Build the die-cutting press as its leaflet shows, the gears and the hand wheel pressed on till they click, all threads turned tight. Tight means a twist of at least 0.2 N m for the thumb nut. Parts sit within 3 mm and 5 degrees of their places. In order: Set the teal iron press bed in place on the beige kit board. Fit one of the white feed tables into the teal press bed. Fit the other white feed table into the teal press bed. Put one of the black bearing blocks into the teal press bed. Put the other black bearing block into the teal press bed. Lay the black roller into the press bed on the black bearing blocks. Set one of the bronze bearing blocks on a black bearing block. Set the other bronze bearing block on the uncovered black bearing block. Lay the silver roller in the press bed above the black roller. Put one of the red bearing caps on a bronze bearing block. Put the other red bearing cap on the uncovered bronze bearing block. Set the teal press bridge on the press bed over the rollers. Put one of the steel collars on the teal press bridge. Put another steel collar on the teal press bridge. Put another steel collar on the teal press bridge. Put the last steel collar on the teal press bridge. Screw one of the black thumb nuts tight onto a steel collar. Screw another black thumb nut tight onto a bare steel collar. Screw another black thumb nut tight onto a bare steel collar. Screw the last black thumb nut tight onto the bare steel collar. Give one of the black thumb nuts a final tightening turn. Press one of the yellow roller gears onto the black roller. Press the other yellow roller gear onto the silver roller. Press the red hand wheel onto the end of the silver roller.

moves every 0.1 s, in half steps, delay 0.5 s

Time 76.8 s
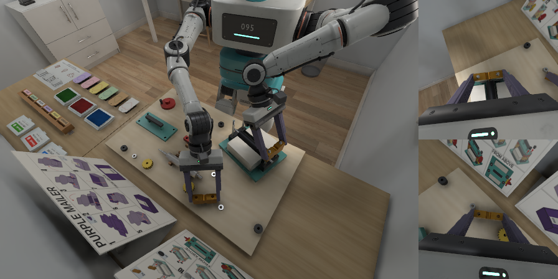C554 R488658299501587450400500497079e467591405 L548638331531586460421500439079e595546362

hold
L502500501500500500514
hold
hold
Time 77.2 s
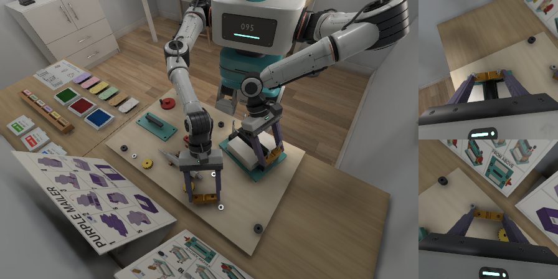C554 R488658299501587450400500497079e468591405 L548647331531586460421500439079e593552359

hold
L500500500
hold
R503488506500498500500
R507470516500496500500
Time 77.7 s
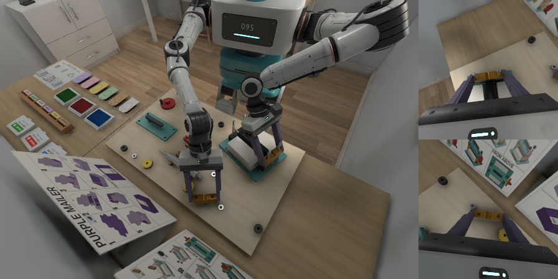C554 R488658299501587450400500497079e468591404 L548647331531586460421500439090e593553359

R517452535500490500500 L499486502
R533442564501482498500 L499464502
R543436586503476499500 L505434498
R547434595502474501500 L515404497
R551434597502472501500 L526402499510508503460
